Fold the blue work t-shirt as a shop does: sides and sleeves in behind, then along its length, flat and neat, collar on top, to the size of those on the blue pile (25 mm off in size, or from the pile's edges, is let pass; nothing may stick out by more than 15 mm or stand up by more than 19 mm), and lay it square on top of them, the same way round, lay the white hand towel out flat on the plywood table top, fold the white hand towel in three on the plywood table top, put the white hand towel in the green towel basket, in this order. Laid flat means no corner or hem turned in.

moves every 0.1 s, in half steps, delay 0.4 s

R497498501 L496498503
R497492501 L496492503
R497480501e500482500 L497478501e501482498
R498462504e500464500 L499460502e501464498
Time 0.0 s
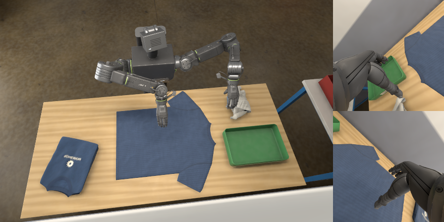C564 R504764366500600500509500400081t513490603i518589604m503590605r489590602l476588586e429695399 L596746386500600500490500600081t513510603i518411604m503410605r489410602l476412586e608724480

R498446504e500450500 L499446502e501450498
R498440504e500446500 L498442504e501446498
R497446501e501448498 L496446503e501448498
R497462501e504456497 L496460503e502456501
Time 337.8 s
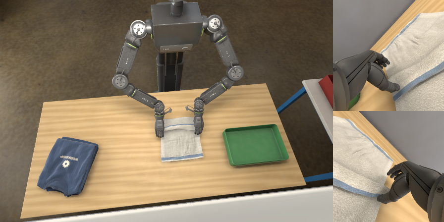C564 R499820364500599485504485401060t513503604i518576605m503576606r489576602l477577591e437741419 L559820369500599486497514599060t513497604i518425605m503424605r490424602l478426592e612737431

R505510498e513500493 L497510496
R504504488 L499504488
R501500480 L500502479
R501500478 L501500478
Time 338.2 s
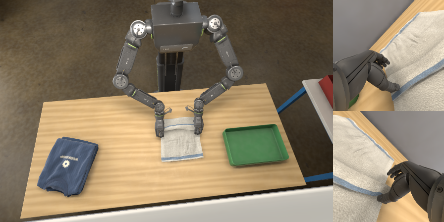C564 R499821365500599485504485401060t513503604i518576605m503576606r489576602l477577591e438742420 L559822370500599486497514599060t513497604i518425605m503424605r490424602l478426592e611738431

R501500478 L501500478
R502500479 L501500478
R502500479 L501500478
R501500476 L501500478
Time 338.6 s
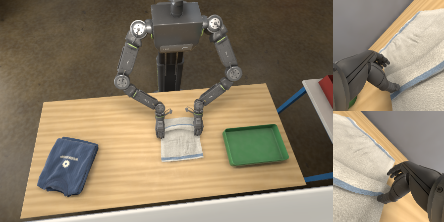C564 R500822362500599485504485401060t513503604i518576605m503576606r489576602l477577591e440741418 L559823367500599486497514599061t513497604i518425605m503424605r490424602l478426592e609738430

R501500478 L502500479
R502500479 L502500479t500499501
R501500480 L502500479
R501498480 L500498479
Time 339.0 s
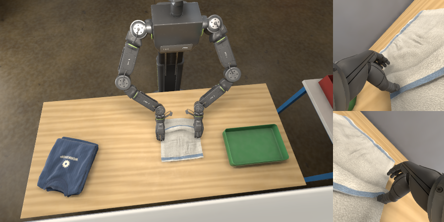C564 R500823358500599485504485401061t513502604i518576605m503576606r489576602l477577591e442741417 L559823362500599486497514599061t513498604i518425605m503424605r490424602l478426592e608738429

R500498479 L501498478t500497500
R500498479 L502498479e485496485
R501498478 L502500479e482496486
R502498479 L501500480t499498500e484496487
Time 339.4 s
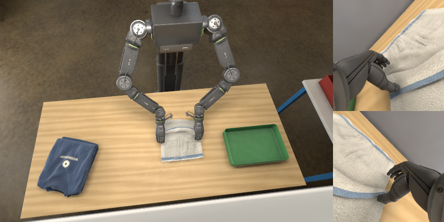C564 R501823355500599485504485401061t513502604i518576605m503576606r489576602l477577591e444741416 L559823359500599486497514599062t513499605i518425605m503424605r490424602l478426592e606738427

R502498479 L501500480
R501498480 L501500480
R501498480 L500498479
R501498480 L501498478
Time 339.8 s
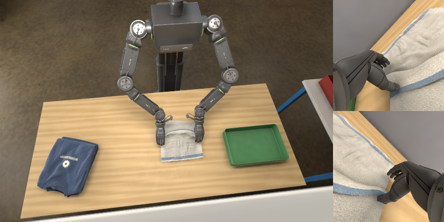C564 R501823351500599486504486401061t513502604i518576605m503576606r489576602l477577591e446741415 L559823355500599486497514599060t513497605i518425605m503424605r490424602l478426592e603737425

R501492480 L501492478
R501486478 L502486479
R501480478e510484485 L502482479t501499499
R501478478 L502478479
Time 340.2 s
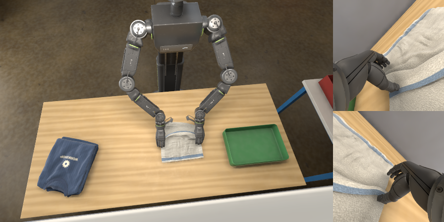C564 R501823347500599485504485401061t513502604i518576605m503576606r489576602l477577591e448741414 L559823352500599486497514599060t512497605i518425605m503424605r490424602l478426592e601737424

R501478478 L502478479t500501500
R502480479 L502478479
R501484485 L503484486
hold
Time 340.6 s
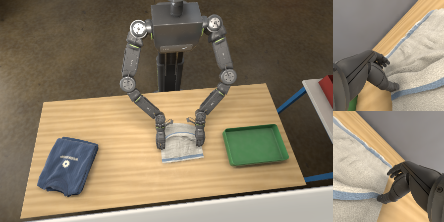C564 R501820342500599485504485401061t513502604i518576605m503576606r489576602l477577591e450739412 L560820347500599486497514599059t513496604i518425605m503424605r490424602l478426592e600735422

hold
hold
hold
hold
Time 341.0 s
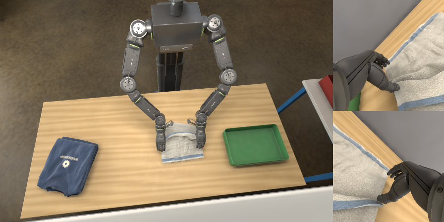C564 R501818340500599485504485401061t513502604i518576605m503576606r489576602l477577591e451737411 L560818344500599486497514599060t512497605i518425605m503424605r490424602l478425592e599734421

hold
hold
hold
R501488507498500499500 L500488509497500501500
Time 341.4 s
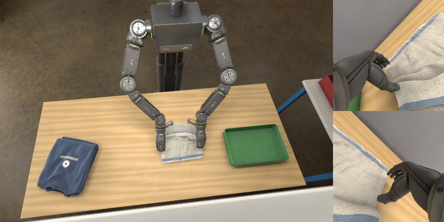C564 R501818340500599485504485401061t513502604i518576605m503576606r489576602l477577591e450737411 L560818344500599486497514599060t512497605i518425605m503424605r490424602l478425592e599734421

R500478513496500500500 L501478514496500500500
R498470517 L502470517494500499500
R497470519494500499500 L500470521494500499500
R498476526491500500500 L501478528491500500500e528494511
R497486535489500499500 L500486538488500501500
R498494542487500500500 L499492545487500500500
R497496544487500500500e479510518 L500496547487500500500
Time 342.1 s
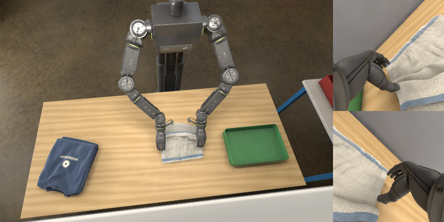C564 R501814342500599483504483402061t513502604i518576605m503576606r489576602l477577591e447736411 L560814346501599483497517599060t512497605i518425605m503424605r490424602l478425592e604733422

R497498544487500500500e482510517 L499498549487500500500
R495500543487500500500e483510518 L500500547487500500500
R496506541485500499500e487516520 L499506545487500500500
R497514539485500499500 L499514540486500501500
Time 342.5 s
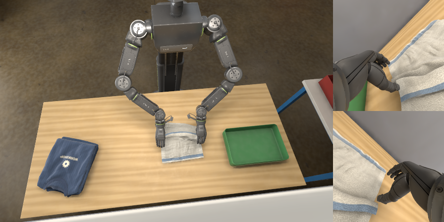C564 R501812346501597477504477403061t513502604i518576605m503576606r489576602l477577591e442738414 L560812352501597477497523597060t512497605i518425605m503424605r490424602l478425592e609734426

R496520537485500499500 L500522538486500501500
R497522535487500500500 L500522534487500500500
R498516526489500499500 L500516525489500499500
hold
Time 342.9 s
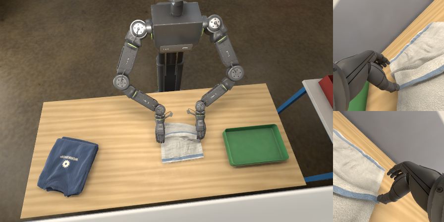C564 R500812353501595469504469405061t513502604i518576605m503576606r489576602l477577591e439740418 L560813359501595470497530595060t512497605i518425605m503424605r490424602l478425592e612737431

L499502506
hold
hold
R502496492506500501500t500505500i500498500m500497500r500498500l500497501 L500504500494500499500
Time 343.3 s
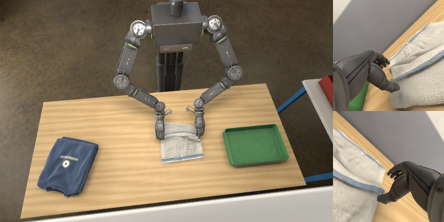C564 R500816358501592462504462408061t513502604i518576605m503576606r489576602l477577591e439743421 L560816364501593463497537593060t512497605i518425605m503424605r490424602l478425592e612740434

R503494481511498501500t500507501i500492500m500492500r500492500l500495501 L499510497488500501500
R506492472515498501500t500507500i500490500m500495500r500491500l500495501 L497514496484500501500
R505492469515498501500t500505500i500495500m500495500r500495500l500497500 L497516496484500501500
R506490467515498501500t500504500i500497500m500496500r500497500l499500499 L498514499487500500500
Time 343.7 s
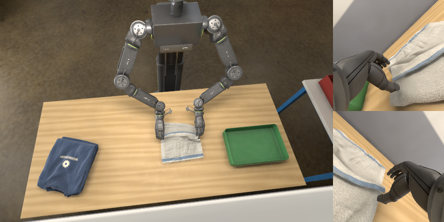C564 R500816358501593462504462407059t513503604i518575605m503575606r489576602l477576591e439743421 L560816364501592462497538592060t512497605i518425605m503424605r490424602l478425592e612741435

R506490467515498501500i500498500m500498500l499499498 L500514500
R506496463516496499500t501513498i500492499m500496499l499500498 L499512502
R506504458518496500500t500501500i500499500m500499500l500503498 L500512504
R506510454518494500500m500499500l500501499e537480468 L498506512e496500498
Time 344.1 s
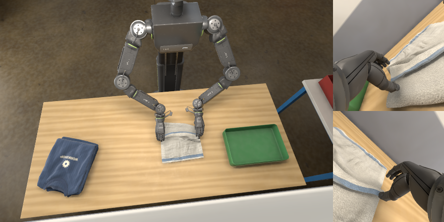C564 R501815353501596471505471405044t513511604i518567605m504568606r489568602l478568593e441741417 L560819363501589454497546589060t512497605i518425605m503424605r490424602l478425592e609744436

R506512455517494502500 L499504522
R503514468512496502500 L497500530
R502518483i500501500 L497500535t501501500
R502520496504500500500 L497500535t501502500
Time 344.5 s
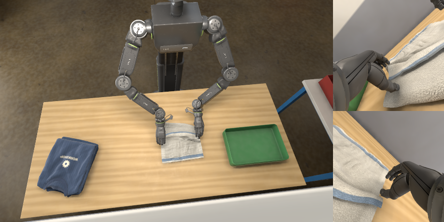C564 R502816345501598482508482402038t513514604i518564605m504566605r489567602l477569592e445738413 L560821364501588453497547588059t512496605i518425605m503424605r490424602l478425592e608745437

R499522502504500500500 L497500535
R499524502 L497500535
R499524502504500500500 L497498535t500503500
R500516509 L498500533
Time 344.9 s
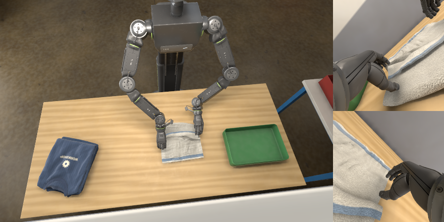C564 R502819342501599487510487401040t513513605i518565605m504566605r489567602l477568591e450737411 L560821368501588453497547588059t513496605i518425605m503424605r490424602l478425592e610746438

R498508517 L497500535t500503499
R497500523 L497500535e508500506
R496498525 L496498534
R498498526 L497498532
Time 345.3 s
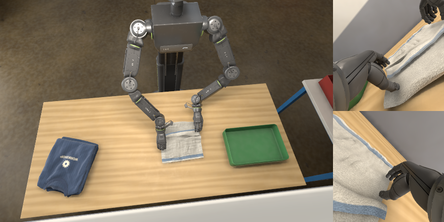C564 R502823342501599489510489401040t513513605i518566605m504566605r489567602l477568591e453739411 L559821374501588453497547588060t513496605i518425605m503424605r490424602l478425592e611746441

R498500526 L497496530t499503500
R498500526 L499484522507500499500
R498500526 L500470509512500499500
R498498526e489498503 L498460499516500499500
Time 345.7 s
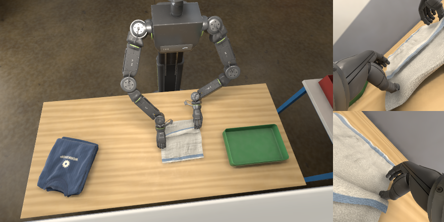C564 R502823346501599489510489401040t513513605i518566605m504566605r489567602l477568591e450739412 L559821379501588453497547588060t513497604i518425605m503424605r490424602l477425592e613747442

R499498524e489498503 L498458490518500500500t500499500
R497498523e489498503 L501470478520500501500t500498500
R497498523e489500503 L501484460520498501500
R497496514 L502494449520498501500
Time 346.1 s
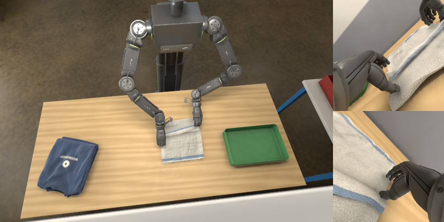C564 R502823350501599489510489401040t513513605i518566605m504566605r489567602l477568591e447740414 L559817381501590457497543590062t512499604i518425605m503424605r490424602l477425592e616744443

R500492504 L500498444520498501500
R499490497 L500498444520498501500
R501488494502500501500 L500500444521496500500e476478456
R501486494 L502500445521496500500e474476455
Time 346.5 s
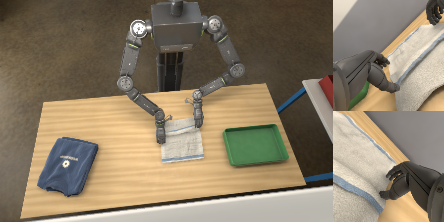C564 R501823353501599489510489401040t513513605i518566605m504566605r489567602l477568591e445739414 L559814375501595469496531595061t513498604i518425605m503424605r490424602l477424591e617740439

R501488494503500499500 L501498446520496501500e472476458
R499492497 L502498462
hold
L500498496503500499500
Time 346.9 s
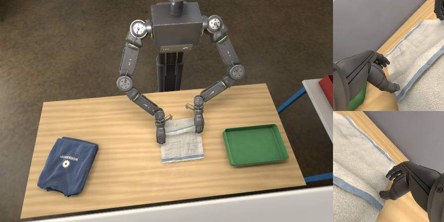C564 R501822352501599490510490401040t513513605i518566605m504566605r489567602l477568591e445738413 L559815367501598480495520598061t513498604i518425605m503424605r490424602l477424591e613737432

hold
hold
hold
R504500497502502501500 L505508491504500502500t500493500i500505500m500506500r500505500l500505500
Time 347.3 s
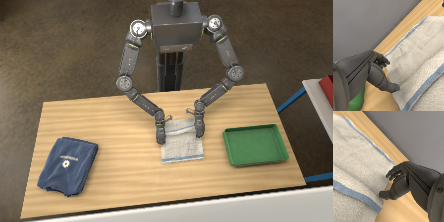C564 R501821352501600491510491401040t513513605i518566605m504566605r489567602l477568591e445738413 L559815362501599486494514599061t513498604i518425605m503424605r490424602l477424591e611735429

R507504495504502502500 L509516480508498502500i500510500m500510500l500505500
R510506494504504500500 L513522471512498502500t500494500i500504500m500505500r500505500l499503500
R510508494506502501500 L514524469513496500500t500495500i500504500m500505500r500505500l499499499
R507508495 L511524479511498501500t500495500m500501500r500506500l499501498
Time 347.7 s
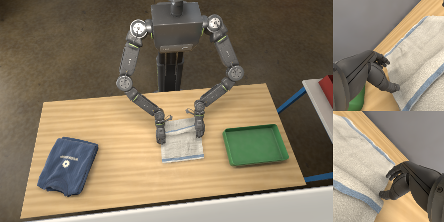C564 R502821351501600491509491401040t513513605i518566605m504566605r489567602l477568591e445738413 L560815361501599487494513599055t513494604i518427606m503427605r490426602l478428593e611735428

R505510498504500500500 L508526489507498499500t501484498i500508499m500504499
R503510499 L505526496504500500500t500499500i500501500m500501500l499498498
R502512501 L503528499t500502501i501500500l500499499
R502512501502500501500 L500526500i500498500
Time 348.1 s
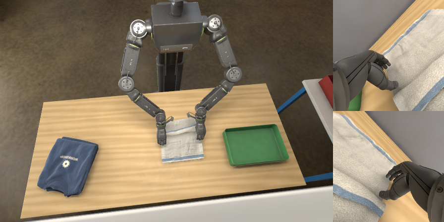C564 R503822350500600494508494400040t513513605i518566605m504566605r489567602l477568591e448738412 L562819357500600494492506599043t513489604i517433606m503433605r490432602l477432593e607735426

R501514503 L499524502l500501500
R501510503
hold
L501502503
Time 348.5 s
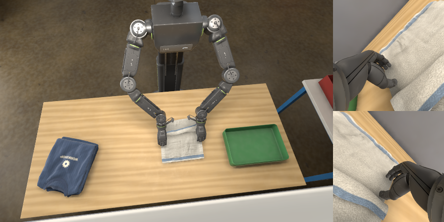C564 R504825350500600496508496400040t513513605i518566605m504566605r489567602l477568591e450739412 L562825356500600496492504600040t513487605i518435605m503434605r490434602l477432591e603737425

hold
hold
Lt500501499
R499502502502500501500t500505500i500495500m500495500r500495500l500494500 L499500502503500499500t500495500i500505500m500505500r500505500l500506500
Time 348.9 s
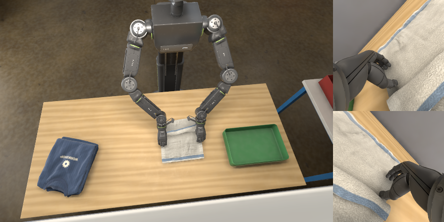C564 R504826350500600496508496400040t513513605i518566605m504566605r489567602l477568591e451739412 L562826356500600496492504600040t513486605i518435605m503434605r490434602l477432592e602738426

R499502502504500500500 L500502500506500501500
R500500500506500501500i500495500m500495500r500495500l500494500 L500500500506500501500m500505500r500505500l500506500
R500500500504500500500t500505500i500494500m500495500r500494500l500495500 Lt500495500i500504500m500505500r500505500l500506500
Ri500494500m500495500r500494500l500495500 L500502500503500499500t500495500i500504500m500505500r500505500l500505500
Rt500505500i500494500m500495500r500494500l500495500 Lt500494500i500504500m500505500r500505500l500505500
Rt500505500i500494500m500495500r500494500l500495500 Lt500494500i500505500m500505500r500505500l500505500
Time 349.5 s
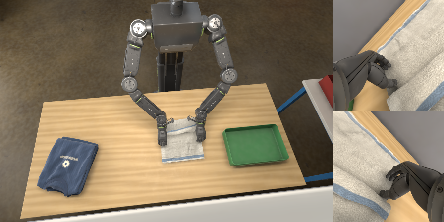C564 R504826350500600498508498400033t513516605i518562605m504562605r489562603l477563591e452739412 L562826356500600498492502600033t512484605i518438605m503438605r490438602l477437592e602738425

Rt500506500i500494500m500495500r500494500l500495500 L501500503t500494499m500505500r500505500l500505500
Rt500506500i500493500m500495500r500494500l500495500 Lt500494499i500505500m500505500r500505500l500505500
Rt500506500i500493500m500495500r500494500l500495500 Lt500494500i500505500m500505500r500505500l500505500
Rt500507499i500493499m500495500r500494500l500495500 Li500505500m500505500r500505500l500505500
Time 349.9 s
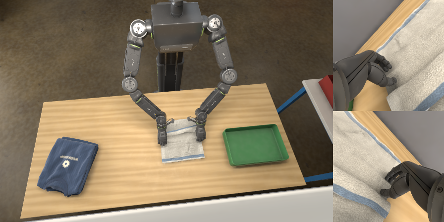C564 R504826350500600499508499400024t513519605i518555606m504556605r489555603l477557592e452739411 L562826356500600500492500600024t512479605i517443605m503443605r490444602l476444592e601737425

Rt500507499i500492499m500495500r500494499l500495500 Lt500495500i500505500m500505500r500505500l501505500
Rt500507499i500493499m500495500r500494499l500495500 Lt500494500i500505500m500505500r500505500l501505500
Rt500507500i500493499m500495500r500494500l500495500 Lt501493500i500506500m500505500r500505500l500505500
R499502502t500502499i499497499m500494499r500495500l500495500 Lt501493500i500506500m500506500r500505500l500505500
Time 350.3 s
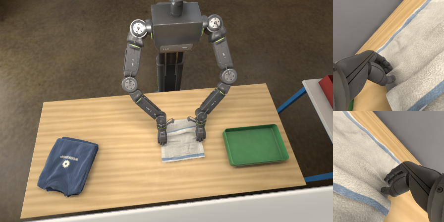C564 R504826350500600499508499400012t512524605i518548606m504550605r489548603l477550592e452739411 L562826356500600500492500600012t512474605i517448605m503449605r490450602l476450592e601737425

R499502502i499498499m500494499l500495500 Lt501491499i500507499m500506499r500505500l500505500
Rm500493499 Lt501495499i500508498m500507499r500505500
Rt501506499i500498499m500499499 Lt501486496m501505498
Rt502521494i499490496m500496497 Lt503470488i498515494m501509495
